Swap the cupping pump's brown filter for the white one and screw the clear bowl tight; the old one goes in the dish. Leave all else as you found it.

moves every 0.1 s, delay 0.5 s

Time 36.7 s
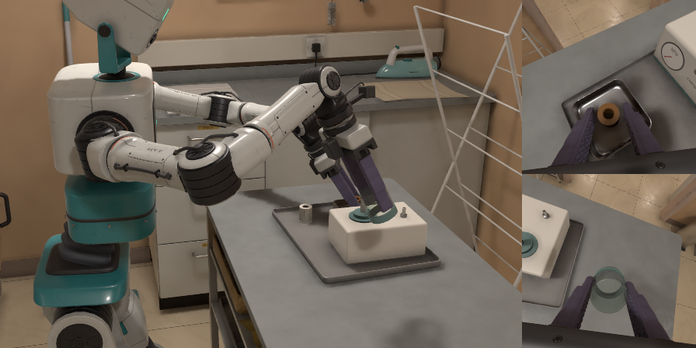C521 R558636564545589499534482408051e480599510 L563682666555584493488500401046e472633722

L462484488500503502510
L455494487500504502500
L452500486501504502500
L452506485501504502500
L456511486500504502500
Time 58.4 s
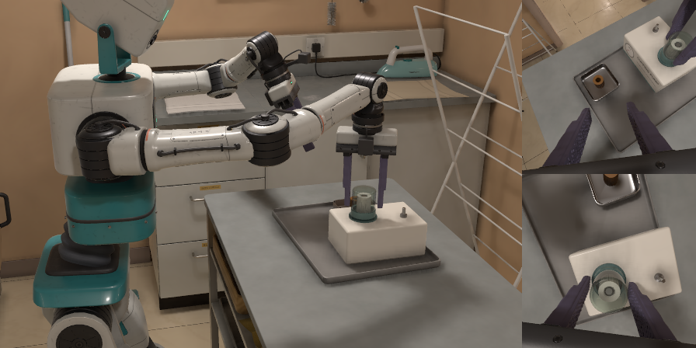C521 R558658615500600500600500490061e503603564 L532639664545589492484500401059e472614729

R500499500500447500500
R500500501500447500500
R500500501500447500500
R500500500500447500500
R500500500500446500500
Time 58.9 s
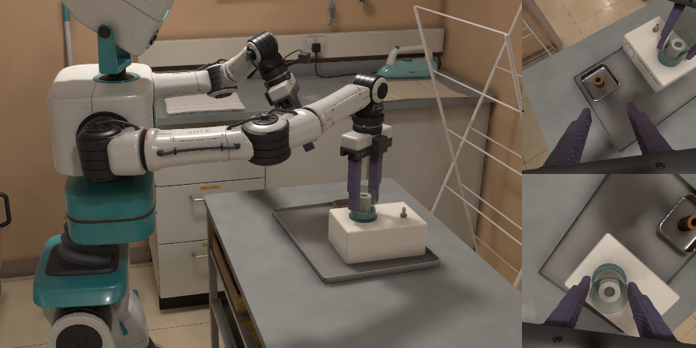C521 R558658615500600500561500579061e503603564 L532639664545589492484500401059e472614729

R500500500500446500500
R500500500500447500500
R500500500500447500500
R500500500500447500500
R500500500500447500500
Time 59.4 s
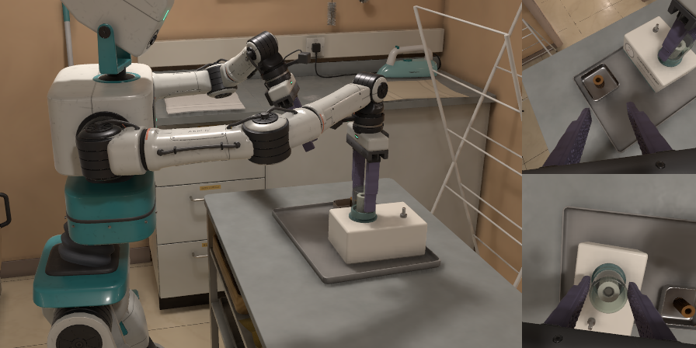C521 R558658615500600500465500594061e503602565 L532639664545589492484500401059e472614729

R500500499500447500500
R500500499500447500500
R500500500500447500500
R500500501500447500500
R500500500500447500500
